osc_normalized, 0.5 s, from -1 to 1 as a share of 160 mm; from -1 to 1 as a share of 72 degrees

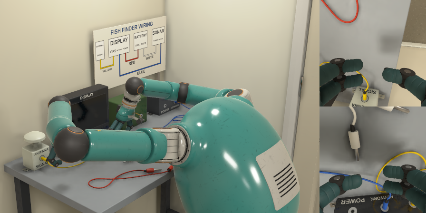R 488 16 64, 22 17 -96, -12 98 14, 27, tips 0 -23 129, 12 21 131, -12 21 131. L 448 330 98, 19 -18 -96, 2 98 -18, 25, tips 0 21 130, 12 -21 131, -12 -20 130. Base. Camera -749 1293 869, 59 -73 -35, -78 -63 1

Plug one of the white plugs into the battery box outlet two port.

[-0.300, -0.157, -0.171, 0.025, 0.016, 0.048, 0.57, 0.000, 0.000, 0.000, 0.000, 0.000, 0.000, 0.000, 0.000, 0.000, 0.000, 0.000, 0.000, 0.000, 0.000, 0.000, 0.61, 0.000, 0.000, 0.000, 0.000, 0.000, 0.000, 0.000, 0.000, 0.000, 0.000, 0.000, 0.000]
